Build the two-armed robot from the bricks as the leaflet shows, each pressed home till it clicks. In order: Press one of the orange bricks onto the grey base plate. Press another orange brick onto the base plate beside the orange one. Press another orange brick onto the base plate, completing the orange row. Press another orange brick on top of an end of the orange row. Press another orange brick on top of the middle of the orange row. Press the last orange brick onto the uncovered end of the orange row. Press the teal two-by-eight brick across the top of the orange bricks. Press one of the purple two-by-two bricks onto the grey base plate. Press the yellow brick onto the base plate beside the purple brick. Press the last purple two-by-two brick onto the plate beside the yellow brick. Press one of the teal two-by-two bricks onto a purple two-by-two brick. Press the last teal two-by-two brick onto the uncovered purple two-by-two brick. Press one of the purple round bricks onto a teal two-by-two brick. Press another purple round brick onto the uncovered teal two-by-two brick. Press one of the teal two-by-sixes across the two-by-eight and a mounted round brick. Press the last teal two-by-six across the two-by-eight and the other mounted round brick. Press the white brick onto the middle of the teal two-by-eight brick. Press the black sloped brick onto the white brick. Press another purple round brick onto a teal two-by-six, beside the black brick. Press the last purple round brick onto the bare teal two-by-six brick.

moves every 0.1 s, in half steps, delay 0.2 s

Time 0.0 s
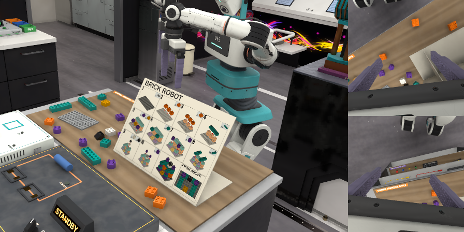C526 R498630672500600500540500408128e486574746 L504627583500600500540500408128e574570559

hold
R500494500 L500494500
R500480500e500482500 L500480500e500482500
R500468500e500466500 L500468500e500464500
R500466500e498462501 L500466500e500462500
R501476502e498474501 L500476500e499474498
R500490500e500488500 L500490500
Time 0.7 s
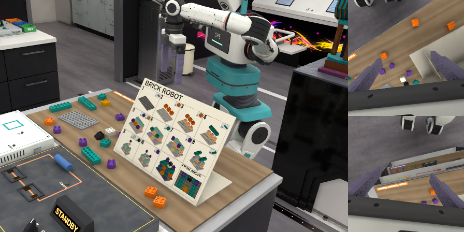C526 R498624672500600500540500408128e486570746 L504622583500600500540500408128e574566559

hold
hold
hold
hold
L505486504
L510470510
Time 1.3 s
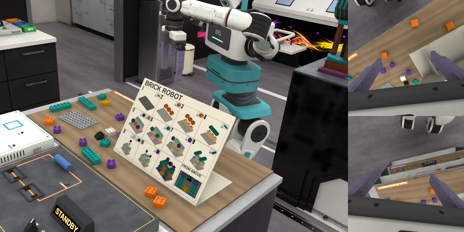C526 R498622672500600500540500408128e486566746 L504620583500600500540500408128e574563558

L517452518
L520444521
L517452518
L511468512
L505484504
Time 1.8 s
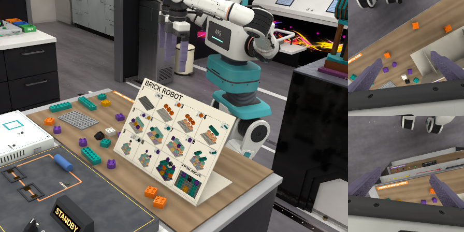C526 R498622672500600500540500408128e486566746 L507610587500600500540500408128e575560560

hold
hold
hold
B500500503
B500500510
B500500521
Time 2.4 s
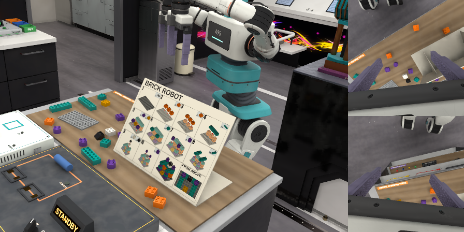C526 R498622672500600500540500408128e486566746 L509605588500600500540500408128e576558561

L502500499 B500500533
B500500543
L502500499 B500500551
L502500499 B500500559
R501500497 B500500566
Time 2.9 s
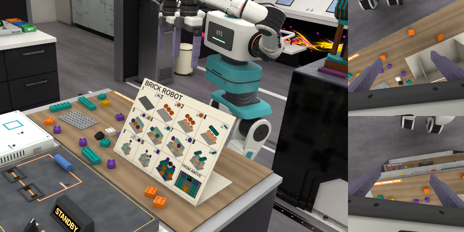C526 R500622663500600500548500413128e481566735 L518606581500600500549500413128e588558560

B500500571
L502500499 B500500575
B500500577
B500500576
B500500574
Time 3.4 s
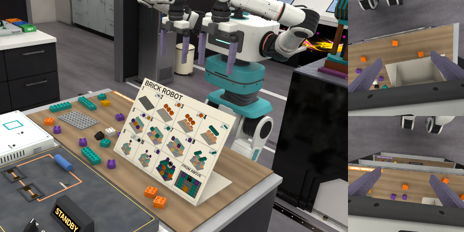C526 R507622640500600500569500428128e470566705 L547606565500600500569500428128e619558563

B500500571
B500500567
B500500561
B500500553
B500500543
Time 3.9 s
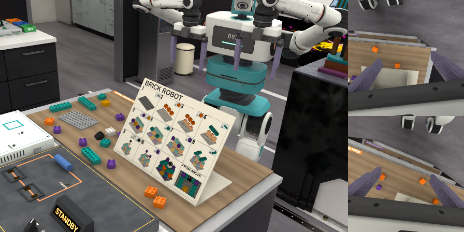C526 R522622618500600500587500450128e469566670 L581606557500600500587500450128e651558576

R498500501 B500500533
L497500499 B500500523
R498500501 B500500512
R498500501 L496500500 B504500503
B515500500
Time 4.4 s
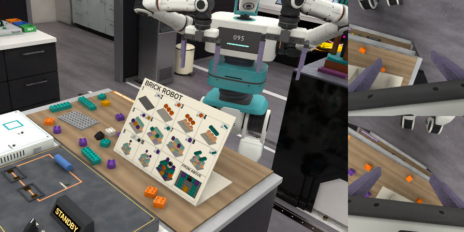C526 R533622608500600500593500464128e472566651 L600606557500600500593500464128e667558586

B530500500
B543500500
B552500500
B555500501
B551500501
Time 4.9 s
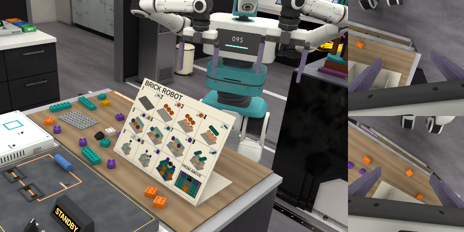C526 R529622597500600500594500465128e468566640 L597605547500600500594500465128e663558576

B542500500
L502498504 B529500500
B514500500
B502500497
B498500490
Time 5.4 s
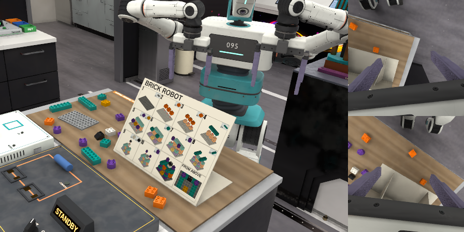C526 R520622573500600500594500465128e459566616 L588606522500600500594500465128e654558552

B499500482
B500500473
R497502499 B500500464
L498500501 B500500456
B501500449
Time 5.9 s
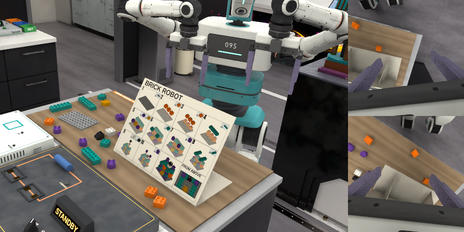C526 R516622576500600500592500460128e457566621 L581606522500600500592500460128e649558548

R498500501 B501500442
B500500437
B500500432
L499498503 B500500427
B500500424
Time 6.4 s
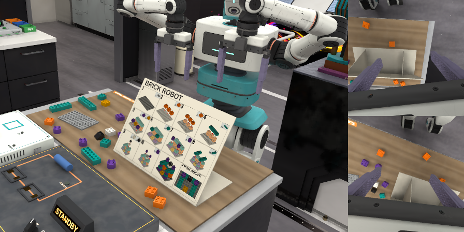C526 R503622590500600500582500442128e455566647 L555606524500600500582500442128e627558535

Le500492504 B500500422
B500500421
B500500421
B500500421
B500500422
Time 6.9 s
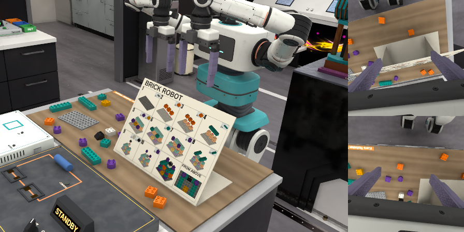C526 R490622615500600500561500421128e460566683 L520605536500600500561500421128e592557526

B500500425
B500500429
B500500434
B500500439
B500500445
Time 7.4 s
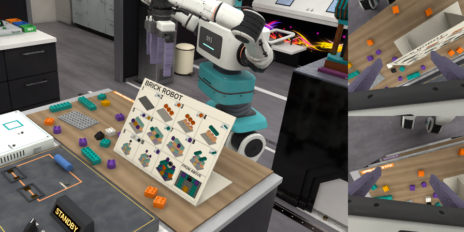C526 R485622642500600500535500406128e476566716 L490605558500600500535500406128e556557527

B500500452
B500500460
L501500497 B500500468
B500500476
R499500498 B500500484
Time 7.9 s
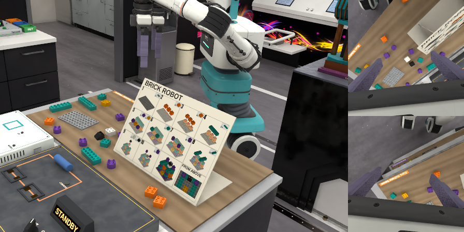C526 R486622661500600500515500401128e493566735 L474605577500600500516500401128e533557534

L502500499 B500500493
R501500497
hold
hold
hold
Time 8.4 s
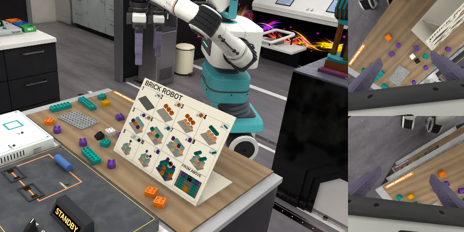C526 R487622665500600500510500401128e497566739 L471606582500600500510500401128e527557536

L501508481501488497460
L503520460501474493460
L504532436503460489460
L505540420506450486500
L505544413508444485500
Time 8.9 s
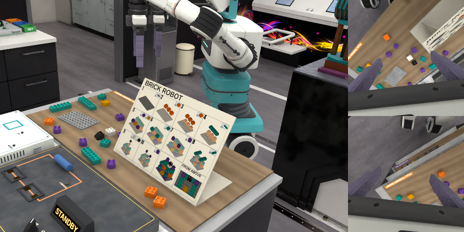C526 R487622665500600500510500401128e497566739 L472608578502600500520500402128e528559534

L504544411508442485460e525528466
L505542413509442486462
L504542414509442488500
L504544414512442489500
L506544415513442491500
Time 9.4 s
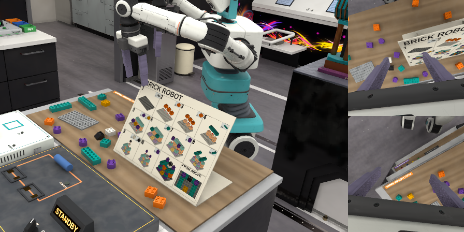C526 R487622665500600500510500401128e497566739 L473619555513598513567501426088e535567524

L509542416514444492500
L510542417513444495500e538530473
L513542418513442495500
L515542419514442497500
L518542420516442500500
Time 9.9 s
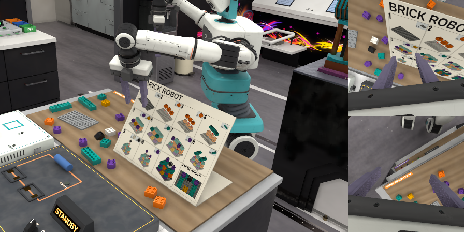C526 R487622665500600500510500401128e497566739 L475631531509594533596500473050e543578515

L523542420517442502500
L525542420515444503500
L527542420514444506500
L532540419514442509500
L535540417514442509500
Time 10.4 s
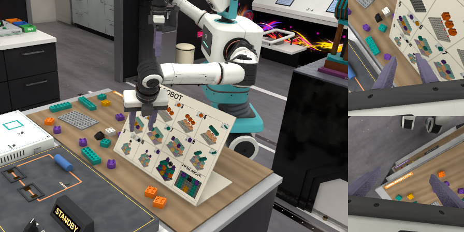C526 R487622665500600500510500401128e497566739 L481643508486587547596500529050e558589509

L535542417512442509500
L534542416511442512500
L533540414509442513500e568544509
L533544414509444513500e560542511
L527558428507454512500e548536513
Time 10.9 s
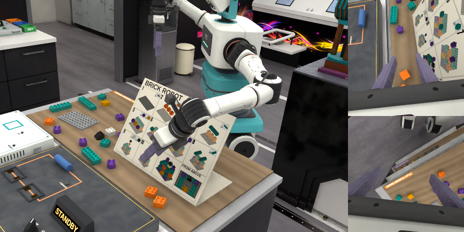C526 R487622665500600500510500401128e497566739 L490655485453578541565500576050e579601507

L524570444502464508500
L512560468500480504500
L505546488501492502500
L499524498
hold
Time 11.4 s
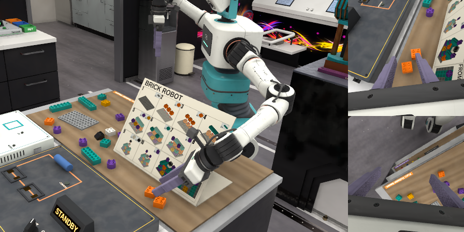C526 R487622665500600500510500401128e497566739 L498670468433571523532500595050e589609510

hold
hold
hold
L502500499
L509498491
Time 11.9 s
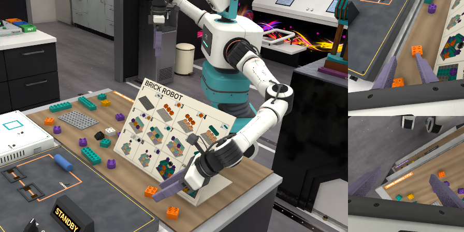C526 R487622665500600500510500401128e497566739 L497673468433571522531500595050e589609510

L519494476500496500500
L530492463500492500500
L538494457500492500500
L531502465500494500500
L518510479
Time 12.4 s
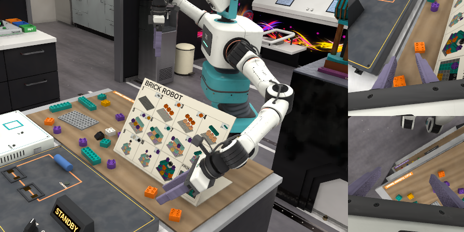C526 R487622665500600500510500401128e497566739 L502672463432571520528500596050e589609510

L508508489499498498500
hold
hold
hold
hold
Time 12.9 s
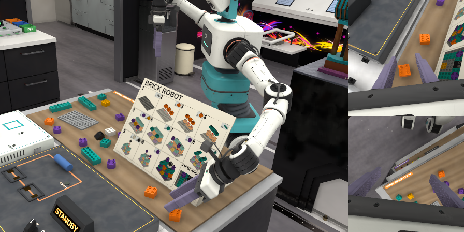C526 R487622665500600500510500401128e497566739 L506673457432571518525500597050e588608509

L509510488500496500500
L518518479501492502500e498512501
L514522483
L505524493e491496500
L499522498498500501465e480468493
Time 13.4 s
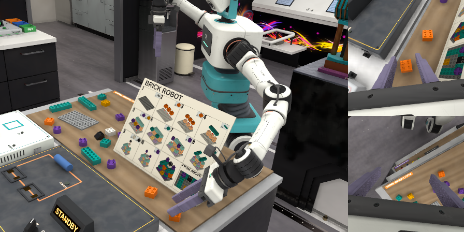C526 R487622665500600500510500401128e497566739 L509676454431571515521500598050e588609509

L500520500499500498500e477466494
L500510500e485480497
L499504498
hold
hold
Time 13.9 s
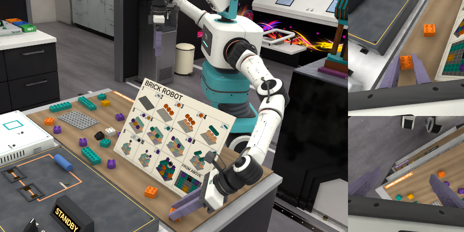C526 R487622665500600500510500401128e497566739 L509680454431571515521500598030e583605508

hold
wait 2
L500480500
L500454500
L500422500
L501400502
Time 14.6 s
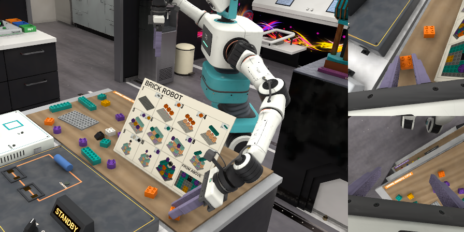C526 R487622665500600500510500401128e497566739 L509677454431571515521500598030e584604508

L500392500
L500390500501500502500
L498390501
L498390501
L495390503
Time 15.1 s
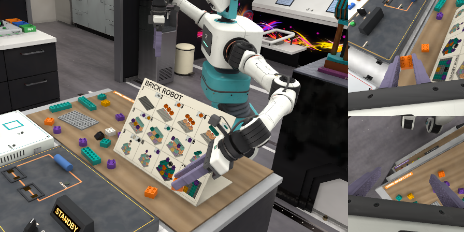C526 R487622665500600500510500401128e497566739 L509650454431571515521500598030e592602510

L493394508501498502500
L480404527500494500500
L467418548500490500500e514504504
L456446567500484500500e531512511
L448472580501482502500e542512514
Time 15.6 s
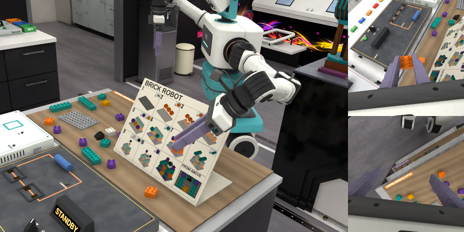C526 R487622665500600500510500401128e497566739 L506621458431571512518500598030e590599509

L443490588502482504500e536508512
L442498590501482502500
L442502590503480501500
L442500590503480501500
L444500589501482502500
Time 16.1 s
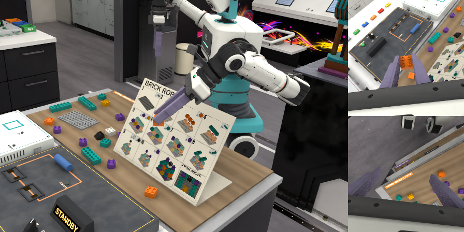C526 R487622665500600500510500401128e497566739 L491616481430571499499501600030e599601512

L444500589501482502500
L444500589502480499500
L444502589502480499500
L443500588501480502500
L443500588501480502500
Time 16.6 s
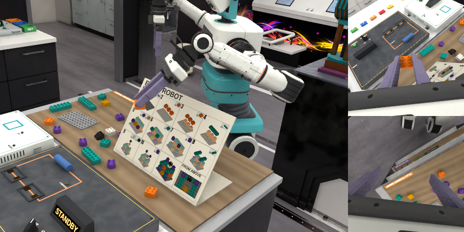C526 R487622665500600500510500401128e497566739 L476616506431571485480501598030e593598510

L445500588502480499500
L445500588502480499500e377488503
L444500587501480502500e373484516
L444500587501480502500e372480528
L445500588500480500500e369474543
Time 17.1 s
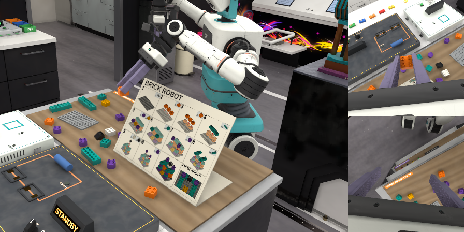C526 R487622665500600500510500401128e497566739 L460616530435571473462500592030e564596507

L445498588500480500500
L445500588500480500500
L445502591500480500500
L445502591501480502500e399470591
L446500590501482502500e420446596
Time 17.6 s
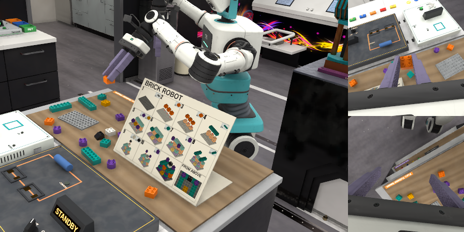C526 R487622665500600500510500401128e497566739 L445616555442571460444500583030e529590520

L447498592500482500500e432438605
L446500590501482502500e441442614
L446506590501482502500e446466620
L447514588501482502500
L455542577501486502500
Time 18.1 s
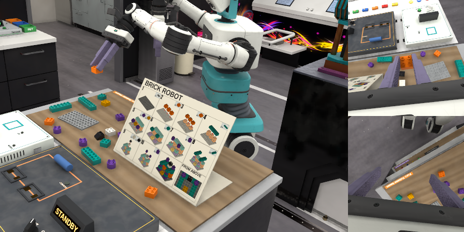C526 R487622665500600500510500401128e497566739 L429616580451571449429500570030e506577549

L464570560501490502500
L477594537500494500500
L489606517
L496610505502500499500
L500610500
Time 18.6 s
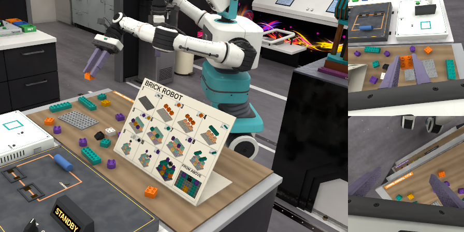C526 R487622665500600500510500401128e497566739 L420633596457570443421500561030e496583575

L500610500
L501608502
L500598500
L500584500
L501564502
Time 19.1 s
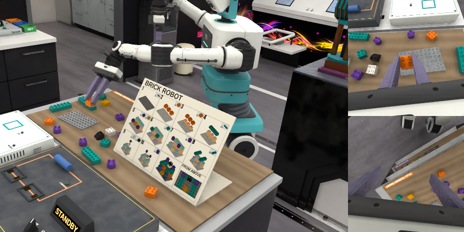C526 R487622665500600500510500401128e497566739 L420663596458571444420500561030e494599576

L500544500
L500522500
hold
L500500500
hold
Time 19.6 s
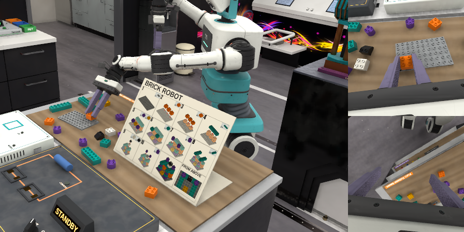C526 R487622665500600500510500401128e497566739 L420676596457571444421500561030e495607578

hold
L500504500
L500508500
L500510500
L498508501
hold
L500502500
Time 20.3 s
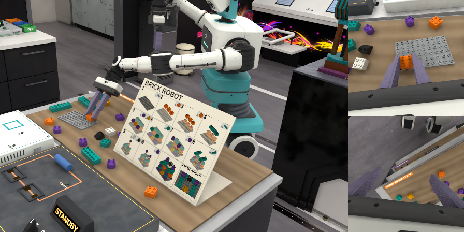C526 R487622665500600500510500401128e497566739 L419678596457571444421500561030e495608579

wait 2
L499508498
L499516498502500499500
L498522496504500498500
L495526496
L497522495503500496500
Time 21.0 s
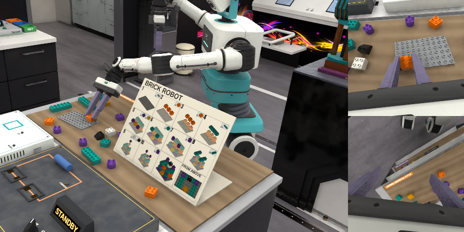C526 R487622665500600500510500401128e497566739 L419678596457571444421500561030e495609579

hold
hold
L499512498502500499500
L500504500500500500510
L500502500500500500507
hold
